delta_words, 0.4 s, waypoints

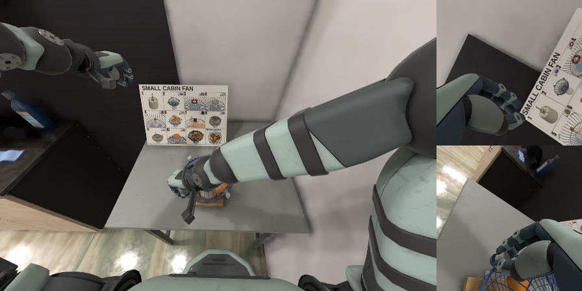R -110 439 189, -1 100 -3, -88 1 48, 5, tips 12 30 104, 20 46 105, 5 49 105, -9 36 47. L -287 208 451, -8 91 42, -24 39 -89, 5, tips 13 -31 105, 20 -49 106, 5 -48 106, -8 -34 55. Base. Camera 588, 0 75 66, 100 0 0

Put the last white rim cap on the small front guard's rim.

R down 4 tipaway 0 close 5t502514495i498492497m500493497r500500500 L up 1 away 1 open 1t500500500i499500500m500500500r500500498 B500500500
